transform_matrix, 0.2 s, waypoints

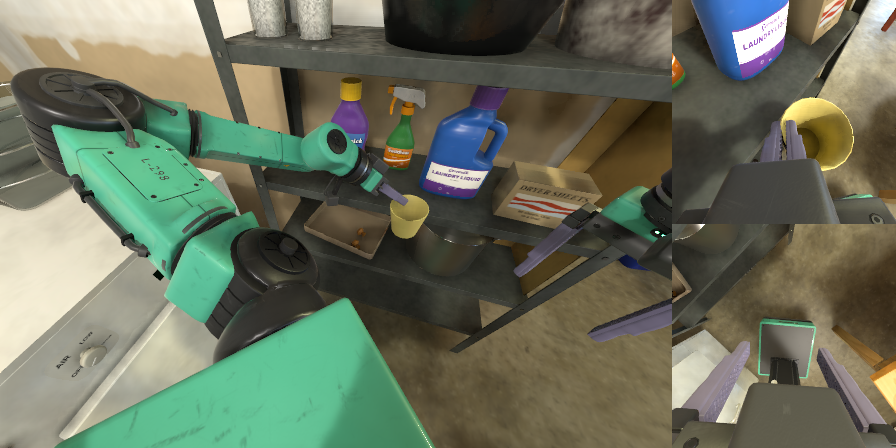R 388 47 443, 0 0 -100, 0 -100 0, 80. L 405 351 356, 72 -21 -66, -13 -98 18, 4. Camera 89 72 708, 31 59 -75, 89 -46 0
right matrix: 1.000 0.000 -0.002 0.388 0.000 -1.000 -0.002 0.047 -0.002 0.002 -1.000 0.443; gripper: 0.080
left matrix: 0.677 -0.131 0.724 0.405 0.041 -0.976 -0.215 0.351 0.735 0.175 -0.655 0.356; gripper: 0.004

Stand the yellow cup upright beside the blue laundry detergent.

right matrix: 1.000 0.000 -0.001 0.387 0.000 -1.000 0.000 0.047 -0.001 0.000 -1.000 0.443
left matrix: 0.669 -0.061 0.741 0.424 0.110 -0.977 -0.181 0.377 0.735 0.202 -0.647 0.386; gripper: 0.000
